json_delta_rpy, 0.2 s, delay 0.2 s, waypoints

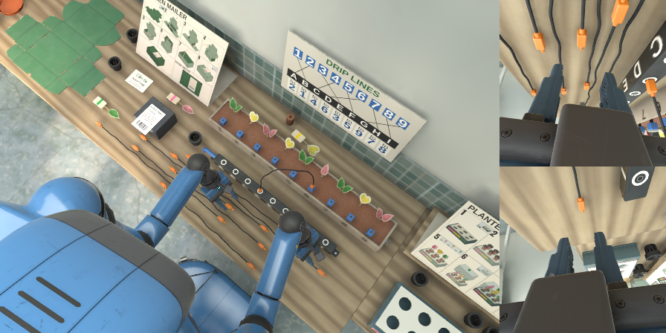R 440 -195 131, 1 -49 -87, 100 -2 2, 28. L 415 156 73, 3 -49 -87, 99 -10 9, 46. Base. Camera 151 -167 1510, 27 23 -94, 64 -77 0

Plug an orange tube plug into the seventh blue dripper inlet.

{"right": {"position": {"x": -9.5, "y": -0.6, "z": -19.7}, "rotation": {"roll": -6.7, "pitch": 1.0, "yaw": 0.9}}, "left": {"position": {"x": -0.4, "y": 6.3, "z": -16.6}, "rotation": {"roll": -7.2, "pitch": 6.1, "yaw": 5.4}}, "base": {"forward": 0.3, "left": -0.1, "turn_left": 0.0}}
